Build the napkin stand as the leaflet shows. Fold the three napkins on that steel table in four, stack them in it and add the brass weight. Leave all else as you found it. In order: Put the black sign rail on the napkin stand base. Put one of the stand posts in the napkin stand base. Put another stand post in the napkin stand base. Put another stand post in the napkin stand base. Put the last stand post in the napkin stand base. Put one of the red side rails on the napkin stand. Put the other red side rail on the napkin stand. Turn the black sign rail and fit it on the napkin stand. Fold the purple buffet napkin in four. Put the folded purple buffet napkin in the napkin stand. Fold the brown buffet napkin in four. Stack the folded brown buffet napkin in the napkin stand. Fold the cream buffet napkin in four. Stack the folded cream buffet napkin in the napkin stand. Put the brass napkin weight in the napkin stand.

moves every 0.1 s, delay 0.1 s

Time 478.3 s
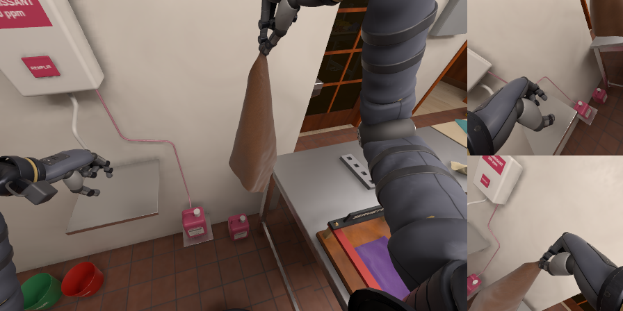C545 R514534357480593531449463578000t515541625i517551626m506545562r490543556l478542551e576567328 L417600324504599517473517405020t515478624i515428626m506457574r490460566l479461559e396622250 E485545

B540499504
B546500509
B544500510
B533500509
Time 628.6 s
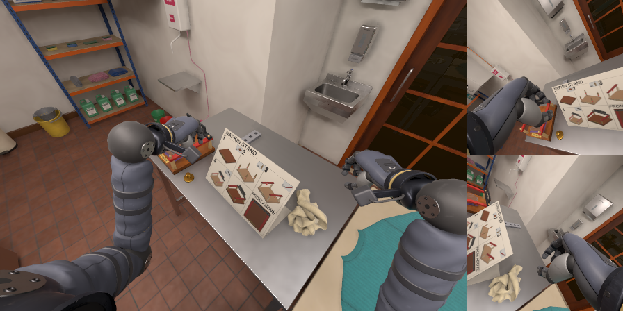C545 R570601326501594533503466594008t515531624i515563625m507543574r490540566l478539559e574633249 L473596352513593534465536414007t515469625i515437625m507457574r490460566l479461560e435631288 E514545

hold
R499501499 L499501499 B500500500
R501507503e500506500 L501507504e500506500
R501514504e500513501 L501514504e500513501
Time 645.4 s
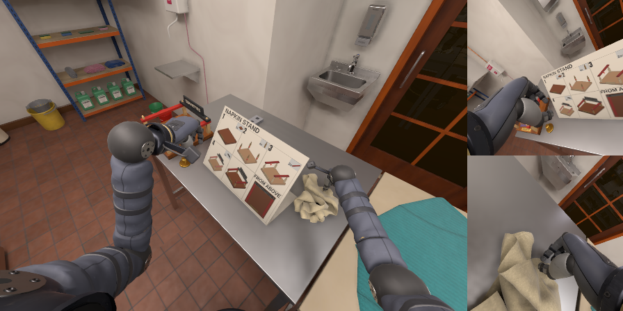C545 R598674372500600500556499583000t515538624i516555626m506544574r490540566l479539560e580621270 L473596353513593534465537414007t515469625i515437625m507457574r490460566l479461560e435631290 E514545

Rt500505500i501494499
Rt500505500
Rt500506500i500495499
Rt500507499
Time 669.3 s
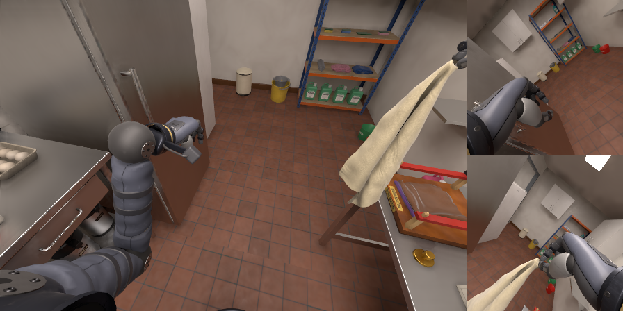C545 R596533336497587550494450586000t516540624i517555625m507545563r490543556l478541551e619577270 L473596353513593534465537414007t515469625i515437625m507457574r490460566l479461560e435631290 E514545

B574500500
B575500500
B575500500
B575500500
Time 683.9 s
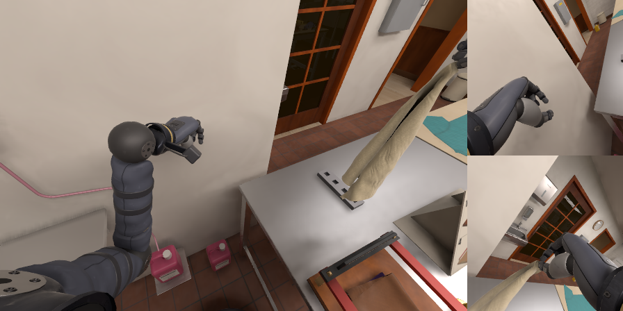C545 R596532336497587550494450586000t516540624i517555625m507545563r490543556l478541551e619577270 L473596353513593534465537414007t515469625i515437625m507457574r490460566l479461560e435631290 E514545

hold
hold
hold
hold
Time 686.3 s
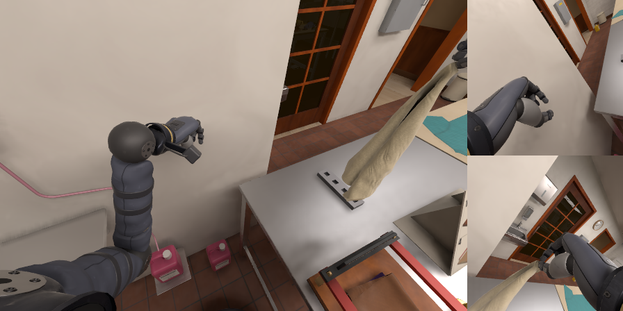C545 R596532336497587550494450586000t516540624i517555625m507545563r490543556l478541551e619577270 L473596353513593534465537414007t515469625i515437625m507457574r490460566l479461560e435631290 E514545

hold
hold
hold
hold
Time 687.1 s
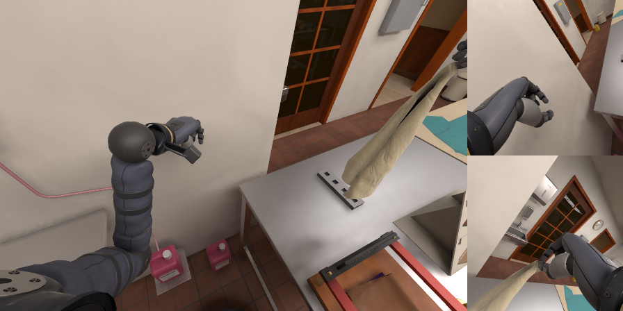C545 R596532336497587550494450586000t516540624i517555625m507545563r490543556l478541551e619577270 L473596353513593534465537414007t515469625i515437625m507457574r490460566l479461560e435631290 E514545

R498500501 B500500499
L501500500 B500500497
R498499502500499500500 L503500500500501500500 B500500495
R498499502 L504500500 B500500493
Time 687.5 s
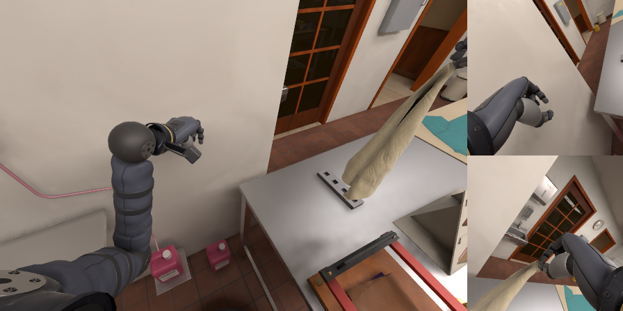C545 R595533336497587550494450586000t516540624i517555625m507545563r490543556l478541551e619577270 L473596353513593534465537414007t515469625i515437625m507457574r490460566l479461560e435631290 E514545

R497500502500499500500 L504500501 B500500491
R496500503500499500500 L504500501500501500500 B500500490
R494500505500499500500 L503500500 B500500489
R492500507500498500500 L502500500 B500500488
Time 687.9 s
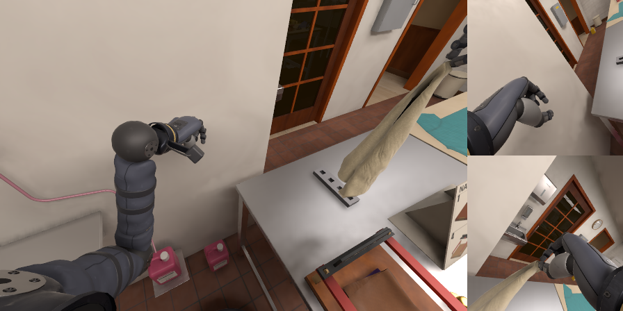C545 R594532338496587550492450586000t516540624i517555625m507545563r490543556l478541551e618576271 L475596353513593534464537414007t515469625i515437625m507457574r490460566l479461560e436631291 E514545

R490500508500498500500 L502500500 B500500487
R489500508500497500500 L503500500 B500500486
R489500508500497500500 L503500500500501500500 B500500484
R488499509501497500500 L503500500 B500500483
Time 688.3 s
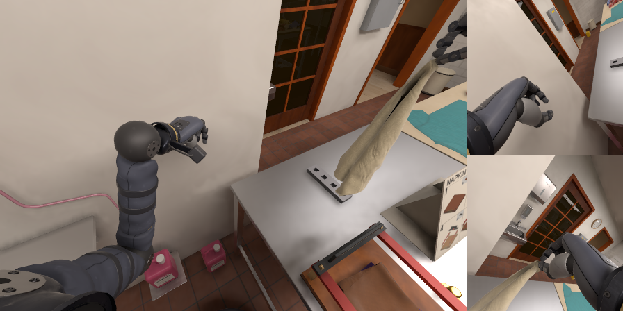C545 R590533341494587549489450586000t516540624i517555625m507545563r490543556l478541551e616576273 L476596353513593534464537414007t515469625i515437625m507457574r490460566l479461560e437631291 E514545

R487499509501497500500 L503500500500501500500 B500500482
R486500510500497500500 L502499501 B500500481
R484500511500497500500 L502499501 B500500480
R483500511500496500500 L502500500 B500500479
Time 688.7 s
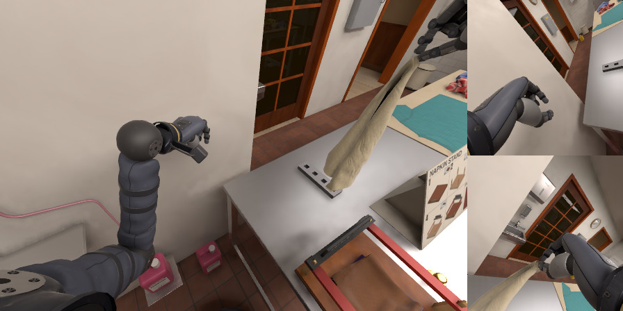C545 R585532345492587550486450585000t516540624i517555625m507545563r490543556l478541551e613575276 L477596353514593534463537415007t515469625i515437625m507457574r490460566l479461560e438631292 E514545

R482500512500496500500 L502500500500501500500 B500500478
R482499512500496500500 L502500500 B500500477
R480500512500496501500 B500500477
R479500512500495501500 B500500477
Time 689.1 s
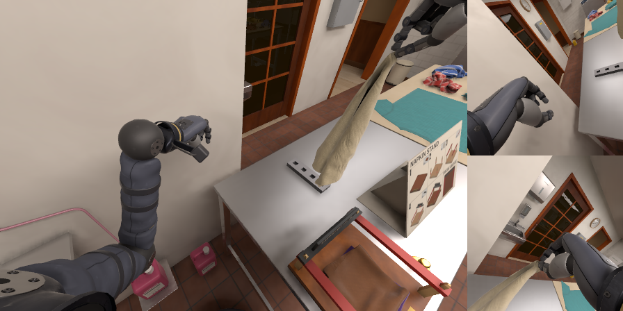C545 R576532351489587549480450585000t516540624i517555625m507545563r490543556l478541551e609574281 L478596353514593534462536415007t515469625i515437625m507457574r490460566l479461560e437631291 E514545

R478500512501495500500 L501500500 B500500476
R478500512501495500500 B500500476
R478499511500495500500 B500500476
R477499511500495500500 B500500475
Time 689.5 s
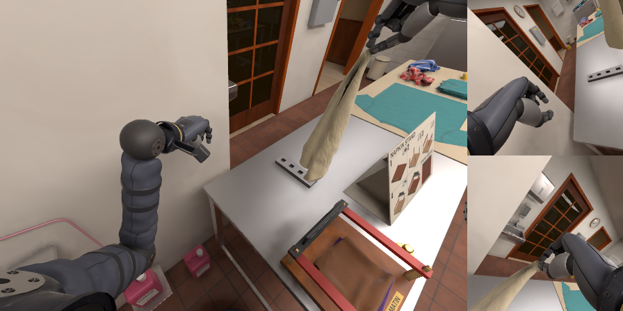C545 R567533356485586548475450583000t516540624i517555625m507545563r490543556l478541551e604574286 L479596353514593534462536415007t515469625i515437625m507457574r490460566l479461560e438631291 E514545

R477500511500496500500 L501499500 B500500475
R476500510500496500500 B500500475
R475500510500495500500 L500500500 B500500476
R476500510500495500500 B500500476
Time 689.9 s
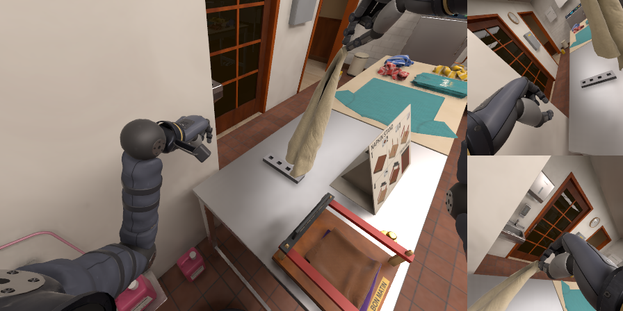C545 R557532361482587547469450581000t516540624i517555625m507545563r490543556l478541551e598572290 L479596353514593534462537415007t515469625i515437625m507457574r490460566l479461560e438631292 E514545

R475500509501495500500 L499500499 B500500476
R476500509501495500500 B500500476
R476500508500495500500 B500500477
R476499507500495501500 L499500500 B500500478
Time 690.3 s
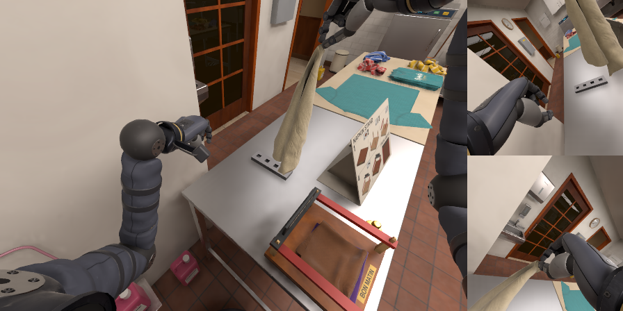C545 R547533365479587546463450578000t516540624i517555625m507545563r490543556l478541551e593571293 L479596353514593534462537415007t515469625i515437625m507457574r490460566l479461560e438631292 E514545

R476499507500495501500 L498500500 B500500479
R477500507500496500500 L498500500 B500500480
R477500506500496500500 L498500499 B500500480
R479500505500496500500 L498500499 B500500481
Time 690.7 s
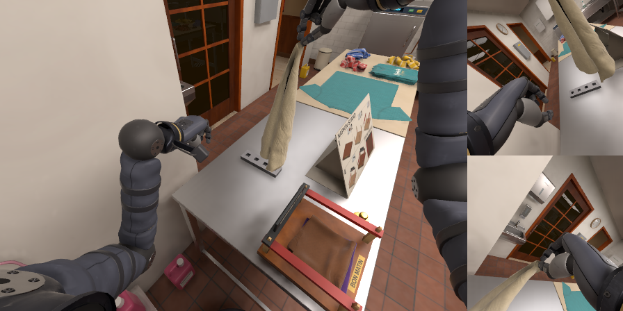C545 R537532368476587544458450576000t516540624i517555625m507545563r490543556l478541551e587569296 L478596353514593534462537415007t515469625i515437625m507457574r490460566l479461560e438631292 E514545

R480499504501496500500 L499500500500499500500 B500500482
R481499504501496500500 L498500500 B500500483
R481500504500496500500 L498500499 B500500484
R482500503500497500500 L497500499 B500500486
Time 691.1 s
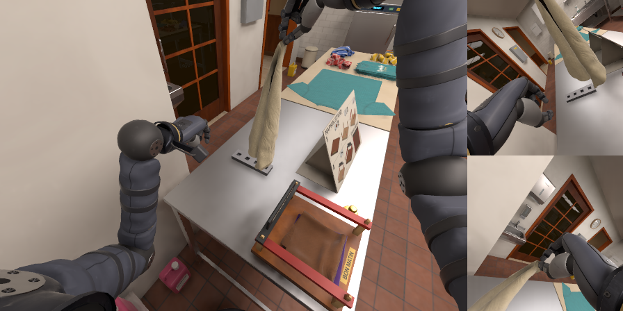C545 R527532371473586542453450572000t516540624i517555625m507545563r490543556l478541551e581568299 L477596353514593534463537415007t515469625i515437625m507457574r490460566l479461560e437631291 E514545

R483500503500497500500 L497500500500499500500 B500500487
R484500502500497500500 L497500499 B500500488
R486500502500497500500 L498500499 B500500490
R488500502500498500500 L497500499 B500500491
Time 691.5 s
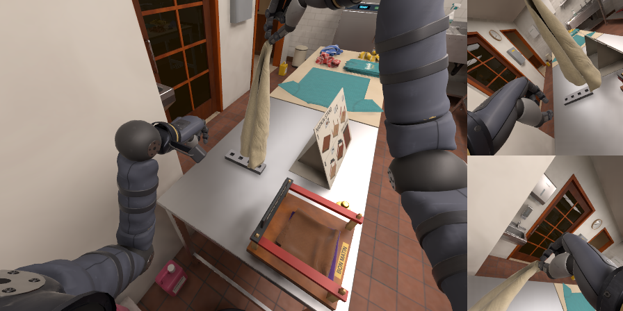C545 R519532372471587541449450570000t516540624i517555625m507545563r490543556l478541551e577567301 L476596353514593534463537415007t515469625i515437625m507457574r490460566l479461560e436631291 E514545

R489500501500498500500 L497500500500499500500 B500500493
R490499501 L497500500 B500500494
R492499501500498500500 L497499499 B500500496
R494500500 L497499499 B500500497
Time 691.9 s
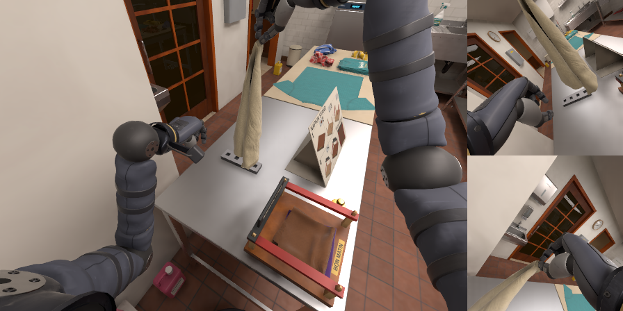C545 R514532373470587540447450569000t516540624i517555625m507545563r490543556l478541551e574566302 L475596353513593534464537414007t515469625i515437625m507457574r490460566l479461560e436631290 E514545

R495500500 L497500499500499500500
R496500500 L497500499
R497499500500499500500
R498500500 L498500500
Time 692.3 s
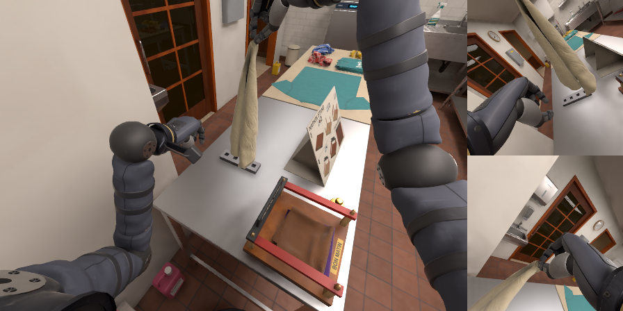C545 R512533373469587539446450568000t516540624i517555625m507545563r490543556l478541551e572565302 L474596353513593534465537414007t515469625i515437625m507457574r490460566l479461560e435631290 E514545

R499500500
hold
hold
hold
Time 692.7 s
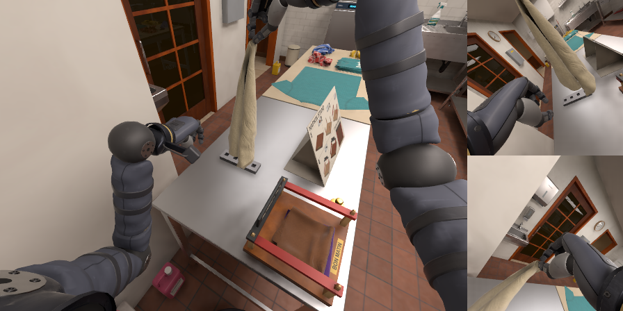C545 R511533373469587539445450567000t516540624i517555625m507545563r490543556l478541551e572565302 L473596353513593534465537414007t515469625i515437625m507457574r490460566l479461560e435631290 E514545

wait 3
R499499499 L498502500499497498500t500502500i500499500
Re506495499 L497504501499494495500t500510500i500491500
R498498498 L495506502498492492500t500511500i500490500e497505490
R498497497500501500500e506494499 L494508503497490490500e491504489
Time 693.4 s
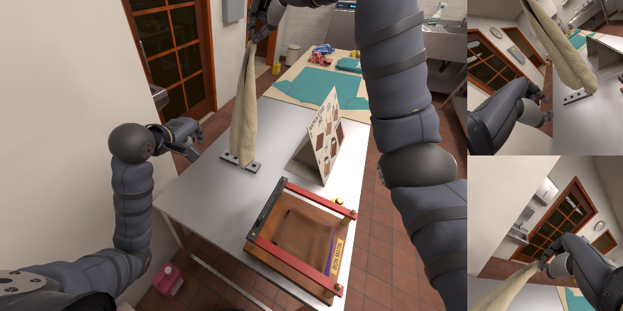C545 R511532373469587539445450567000t516540624i517555625m507545563r490543556l478541551e573565302 L472597353515593534470537412011t515472625i515434626m507457574r490460566l479461560e436632288 E514545

R496497497e505493499 L493509504497488490500e495505488
R496497498e505493499 L492509503497487490500e497505487
R497498498e505493499 L493509503497488489500e495505488
R498497497e505493499 L494509503497488489500e497505488
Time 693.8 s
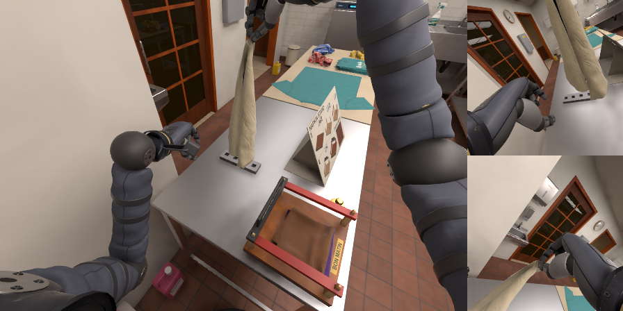C545 R510531372470587539446451568000t516540624i517555625m507545563r490543556l478541551e575562302 L470600354522592533488536408023t515480625i515427626m507457574r490460566l479461560e433634283 E514545

R498497497500501500500e504493499 L493509503497488490500e497504488
R497497497e504492499 L493508503497488490500e496503489
R497497498e504492499 L493509503497488490500e499504489
R497498498499501500500e504493499 L493509503497488489500e499504490
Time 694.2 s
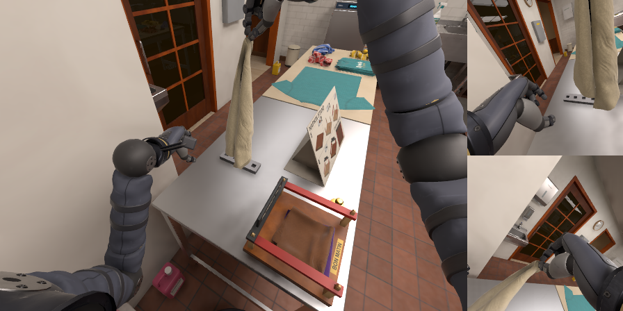C545 R508530371470587539446451568000t516540624i517555625m507545563r490543556l478541551e577559301 L467604356532589533513531406023t515480625i515427626m507457574r490460566l479461560e431636278 E514545

R497498498e502495499 L493510503497488489500e497503490
R497498497 L493509503497488490500e500503490
R497497497 L494509502497488490500e501503491
R497497497 L495509501497488489500e499502492
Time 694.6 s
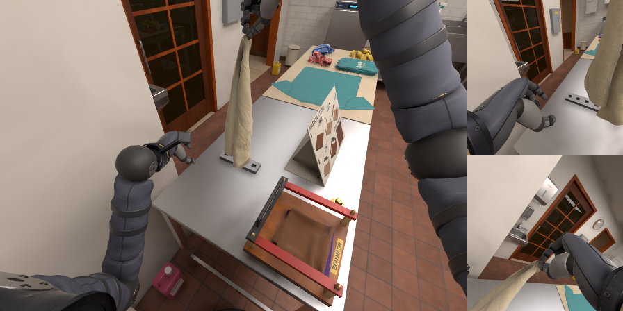C545 R507529370470587539447451569000t516540624i517555625m507545563r490543556l478541551e578556301 L464608357540584536534523409023t515480625i515427626m507457574r490460566l479461560e431637274 E514545

R497497498500501500500 L495509500497488489500e502503491
R497497498 L495509499497488490500e502502491
R497497497 L495508499497488490500e498501493
R497497497500501500500 L495509499497489490500e493501492
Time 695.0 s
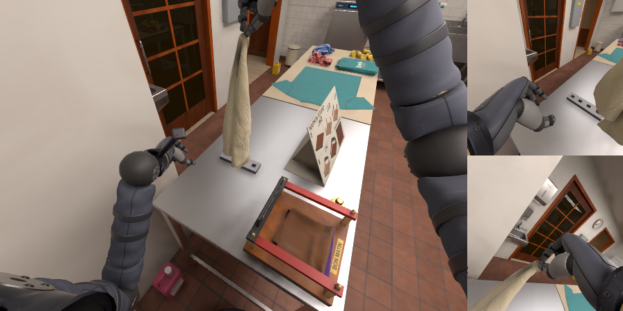C545 R506528369471587539448451570000t516540624i517555625m507545563r490543556l478541551e577555301 L462612358546579540553511416023t515480625i515427626m507457574r490460566l479461560e432638270 E514545

R496497498 L495509498499492489500e489501486
R496497497 L495510496501496488500e491503477
R496497496500501500500 L495512494504502488500
R495496496 L495512493507506488500
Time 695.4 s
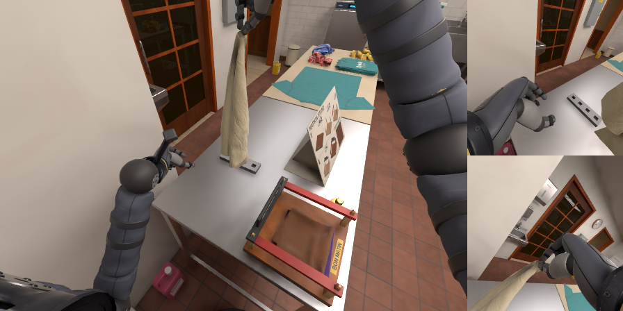C545 R504527368471587539448451570000t516540624i517555625m507545563r490543556l478541551e577554301 L461616357554572544564500423023t515480625i515427626m507457574r490460566l479461560e428639264 E514545

R495495496499501499500 L495512492508507488500
R495496496499501499500 L496513491508507487500
R494496496500501500500 L497513489508507487500
R495496496500502500500 L498512488508507487500
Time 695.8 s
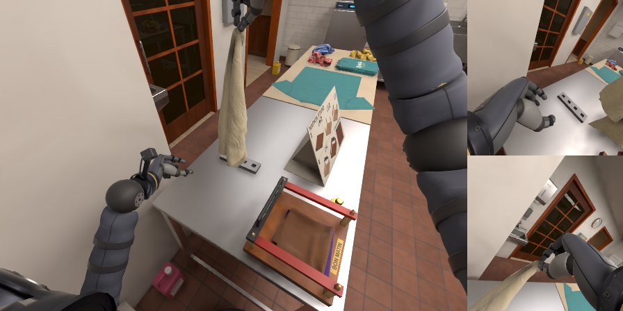C545 R502525367472588539449452572000t516540624i517555625m507545563r490543556l478541551e575552302 L459621354570555545555497417023t515480625i515427626m507457574r490460566l479461560e423639246 E514545

R495496496 L498512488508507488500
R495496496 L498512489508507488500
R495496496500501500500 L498512489508508487500
R495496497 L498512489508508487500
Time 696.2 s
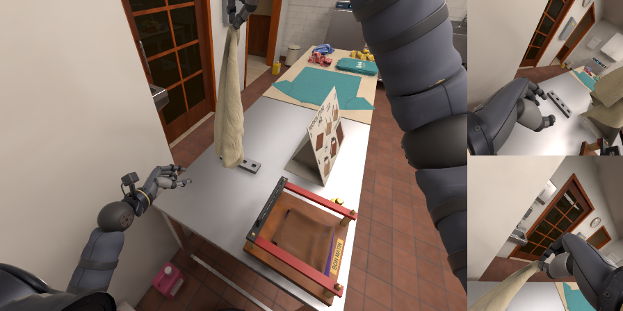C545 R500524365473588539450452573000t516540624i517555625m507545563r490543556l478541551e574550302 L459625349584536541545497411023t515480625i515427626m507457574r490460566l479461560e415634232 E514545

R495497497499501500500 L499509491507506490500
R497498498 L498507494505503493500
L499504497502501496500
R501499500
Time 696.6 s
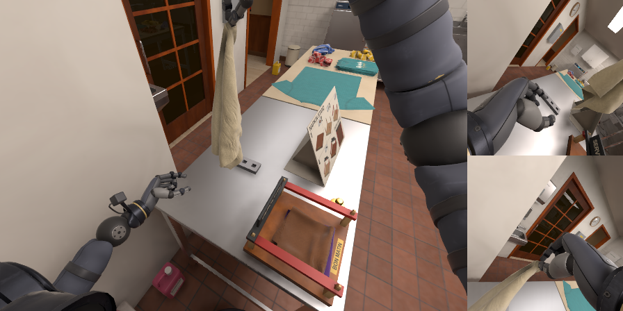C545 R498522364474588539451453574000t516540624i517555625m507545563r490543556l478541551e573549302 L459629345591519536537500407023t515480625i515427626m507457574r490460566l479461560e397623230 E514545

L501499500
hold
hold
hold
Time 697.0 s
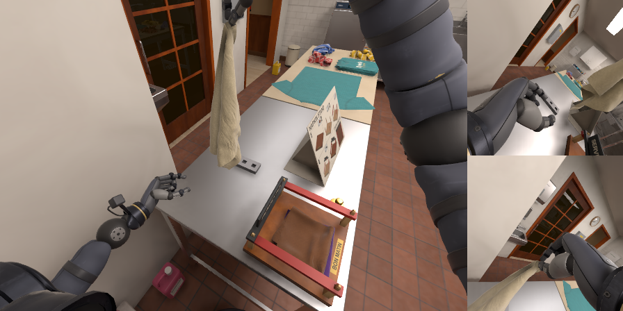C545 R498522364474588539451453574000t516540624i517555625m507545563r490543556l478541551e572549302 L459629344592518536537500407023t515480625i515427626m507457574r490460566l479461560e394622230 E514545

hold
hold
hold
hold
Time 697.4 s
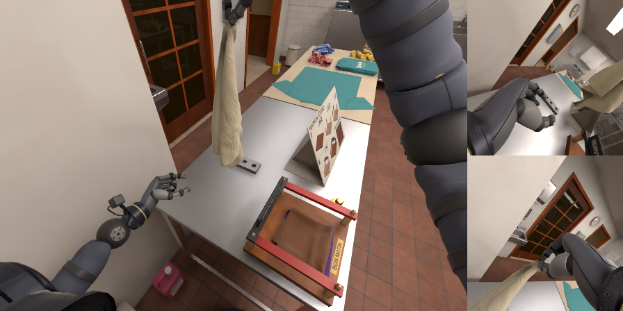C545 R498522364474588539451453574000t516540624i517555625m507545563r490543556l478541551e572549302 L459629344592518536537500407023t515480625i515427626m507457574r490460566l479461560e395622230 E514545

hold
hold
hold
R501500499
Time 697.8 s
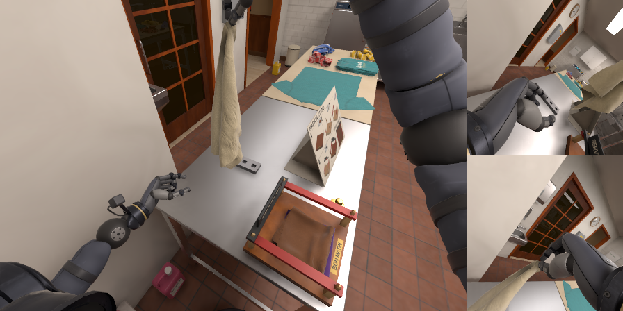C545 R498522364474588539451453574000t516540624i517555625m507545563r490543556l478541551e572549302 L459629344592518536537500407023t515480625i515427626m507457574r490460566l479461560e395622230 E514545

hold
hold
hold
hold
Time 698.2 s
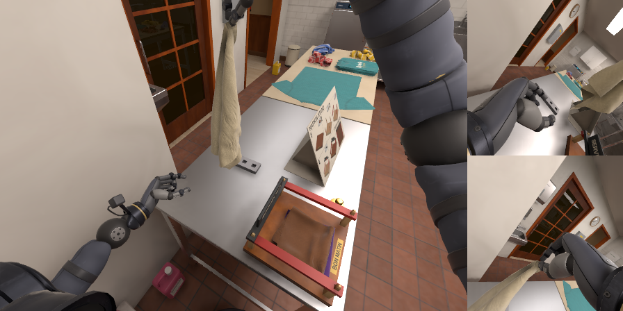C545 R498522364474588539451453574000t516540624i517555625m507545563r490543556l478541551e572549302 L459629345592518536537500407023t515480625i515427626m507457574r490460566l479461560e395622230 E514545

hold
hold
hold
hold
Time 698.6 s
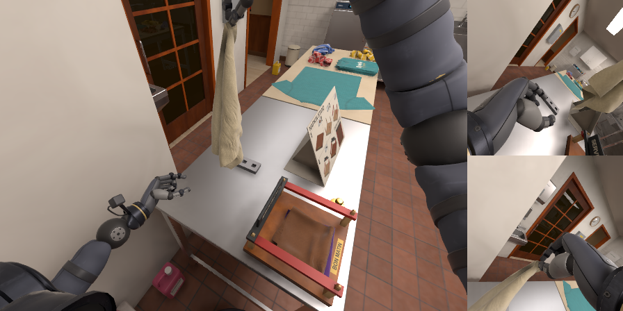C545 R498522364474588539451453574000t516540624i517555625m507545563r490543556l478541551e572549302 L459629344592518536537500407023t515480625i515427626m507457574r490460566l479461560e395622230 E514545

L506500503
L513500506500499499500
L521501510
L527501513501498499500
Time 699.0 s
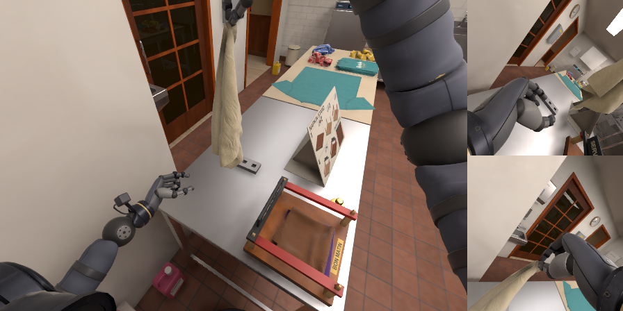C545 R498522364474588539451453574000t516540624i517555625m507545563r490543556l478541551e573549302 L463629346591517537537500407023t515480625i515427626m507457574r490460566l479461560e400626230 E514545

L530501514
L530501514500498499500
L529501513500498499500e534515513
L528501513e523510515
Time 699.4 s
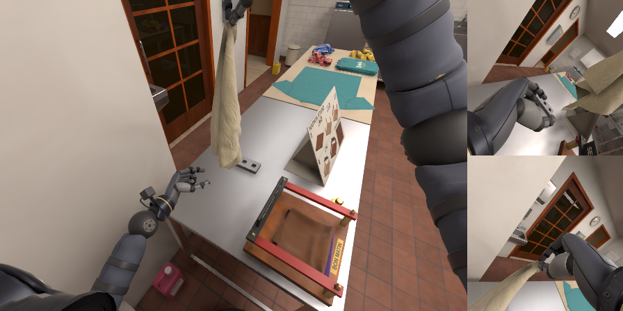C545 R498522364474588539451453574000t516540624i517555625m507545563r490543556l478541551e572549302 L475630352591515539540500408023t515480625i515427626m507457574r490460566l479461560e418636234 E514545

L526501512501499499500e519507514
L523501511e521506511
L520501509e522505509
L518501508e521505508
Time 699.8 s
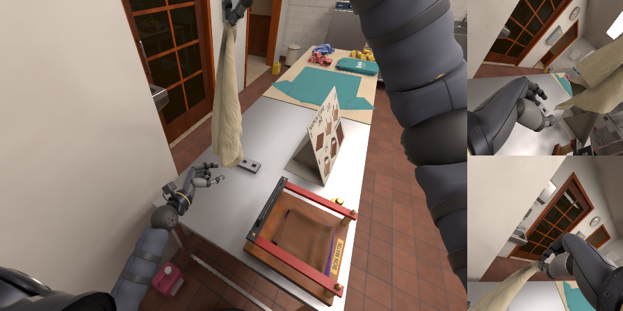C545 R498522364474588539451453574000t516540624i517555625m507545563r490543556l478541551e572549302 L486630358590514541541500409023t515480625i515427626m507457574r490460566l479461560e428640240 E514545

L518501508e520504508
L518502508e519503508
L514501506e516502506
L510501504e511501504
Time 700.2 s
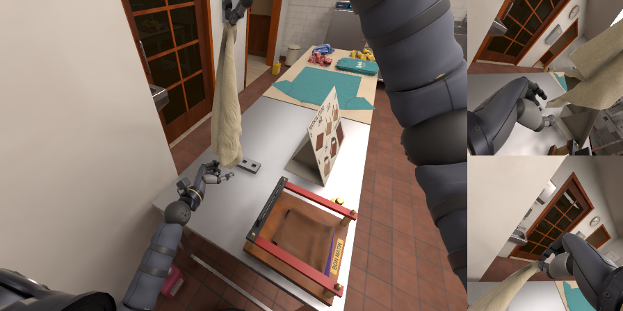C545 R498522364474588539451453574000t516540624i517555625m507545563r490543556l478541551e572549302 L493631361590514541541500409023t515480625i515427626m507457574r490460566l479461560e437641244 E514545

L505500502e506500502
Le502500501
hold
hold
hold
